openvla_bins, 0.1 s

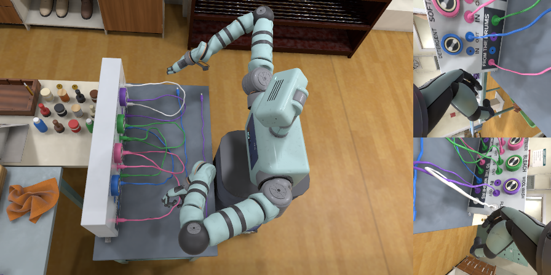R -165 -332 1459, -50 -12 86, -74 58 -35, 15, tips 14 20 91, 14 58 91, 5 37 62. L -129 276 1181, -12 91 38, 99 9 10, 15, tips 14 -21 90, 14 -58 91, 6 -37 62. Base. Camera 1382, 12 -42 -90

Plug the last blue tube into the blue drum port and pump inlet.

129 133 143 128 133 141 45 128 128 128 128 128 128 128 128 128 128 134 142 128 128 128 48 128 128 128 128 128 128 128 128 128 128 128 128
